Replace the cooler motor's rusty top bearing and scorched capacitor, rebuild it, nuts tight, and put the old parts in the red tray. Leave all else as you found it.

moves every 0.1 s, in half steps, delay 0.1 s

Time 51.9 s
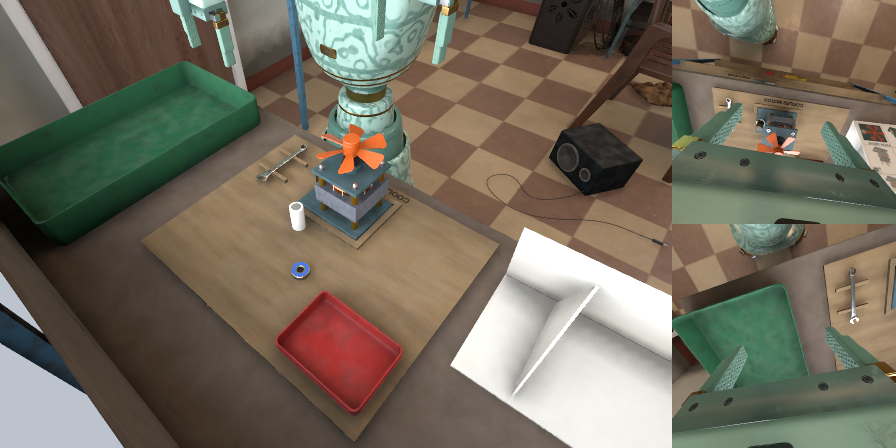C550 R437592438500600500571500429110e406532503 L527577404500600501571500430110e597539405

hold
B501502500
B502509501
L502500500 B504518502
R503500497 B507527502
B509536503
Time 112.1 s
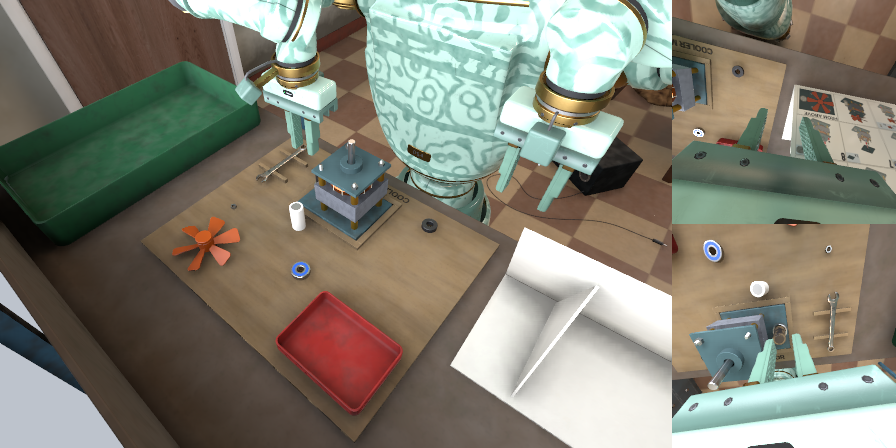C550 R487607383500600500432500573024e437559433 L559596338500600500576500435045e629542321

R554486508500598500500
R552492509500590498500
R548496507500580498500
R536496506500562500500
R523496506502542500500
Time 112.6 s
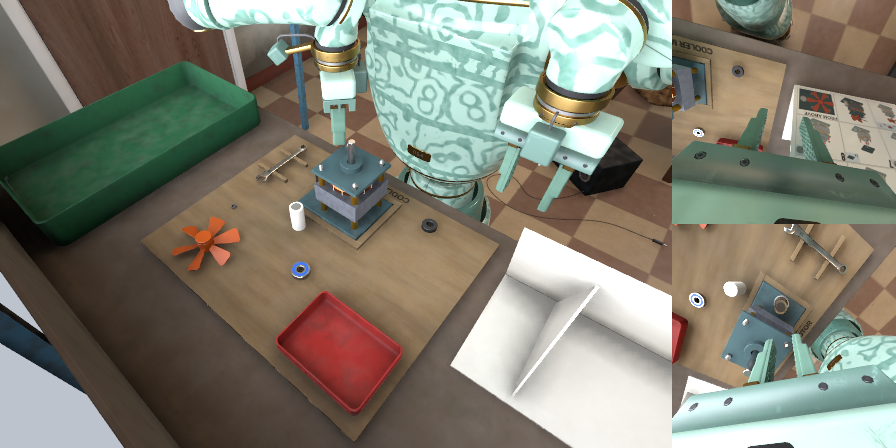C550 R501604385500600500511500599024e442564424 L559596338500600500576500435045e629542321

R513498504502520500500
R504500501500506500500
hold
hold
R500514502
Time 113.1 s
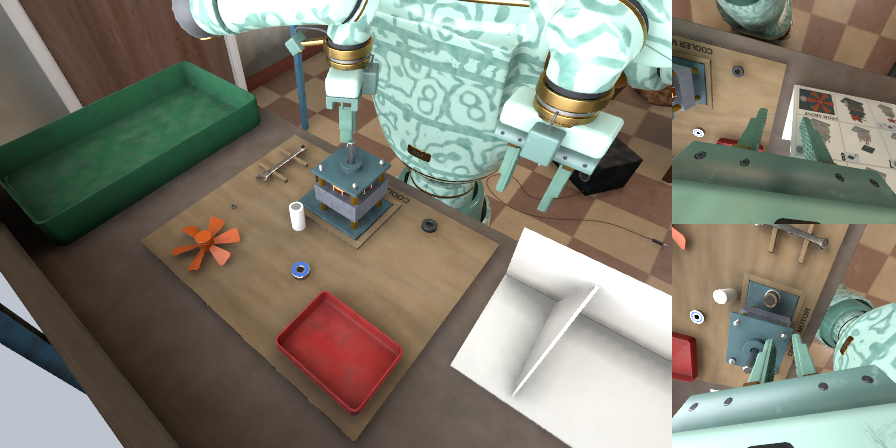C550 R502604385500600500520500598024e443564422 L559596338500600500576500435045e629542321

R500528500
R500530500
R500526500
R500516502500502500500
hold
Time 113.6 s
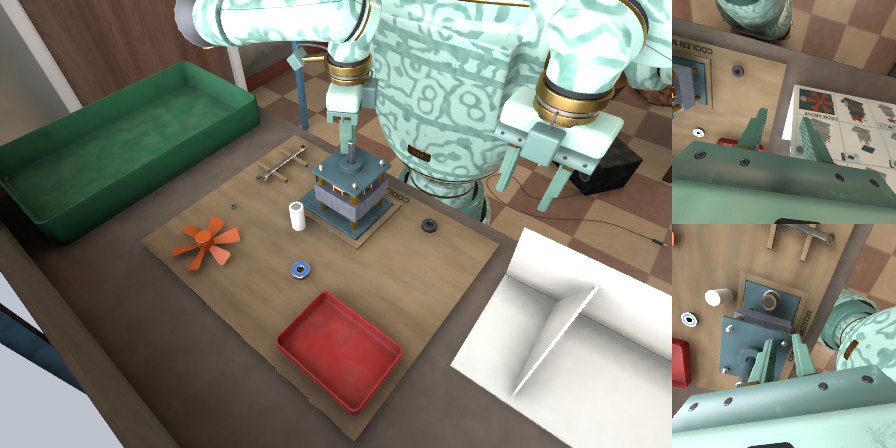C550 R502611385500600500520500598024e442569423 L559596338500600500576500435045e629542321

hold
hold
hold
R500500500
hold
hold
R500500500500500500476
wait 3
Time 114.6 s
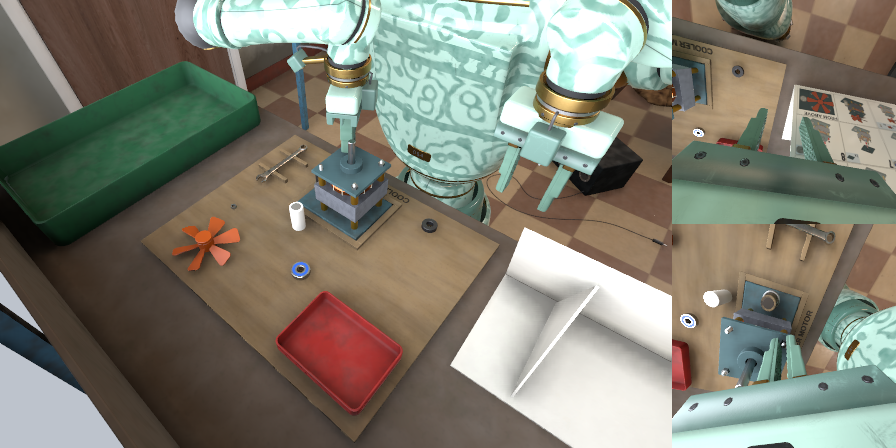C550 R502611385500600500521500598009e442569423 L559596338500600500576500435045e629542321

R500500500500474500500
R500500500500430500500
R500500500498398500500e497478507
R500500500498386500500
R500500500498384500500
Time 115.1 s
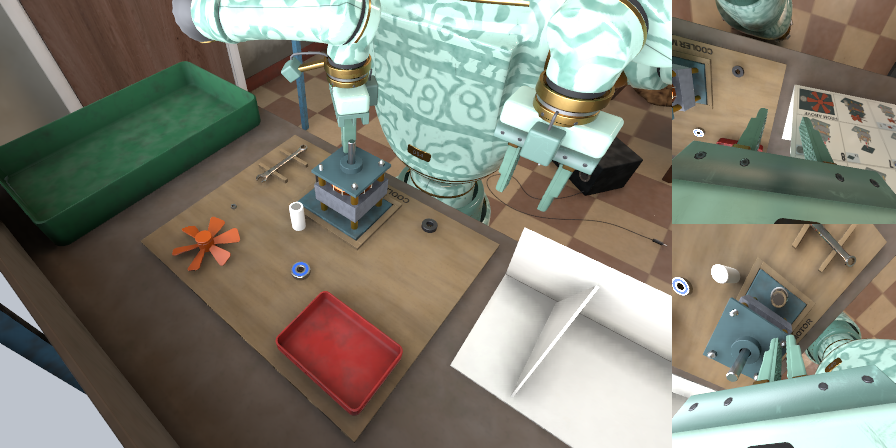C550 R502611385500600500467500594009e442564424 L559595338500600500576500435045e629542321

R500500500500386500500
R500500500500386500500
R500500500498386500500
R500500500498386500500
R500500500498386500500
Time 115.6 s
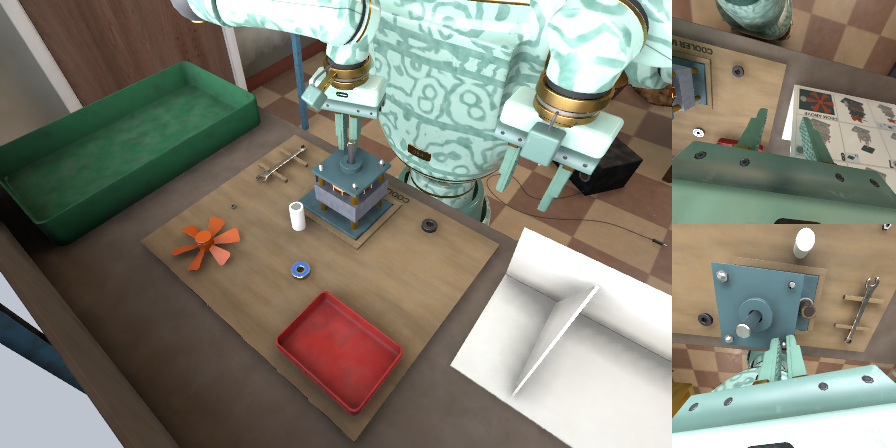C550 R502611385501600500400501506009e442556425 L559596338500600500576500435045e629542321

R500500500498386502500
R500500500500384502500
R500500500500384500500
R500500500500386500500
R500500500500386500500e504484501
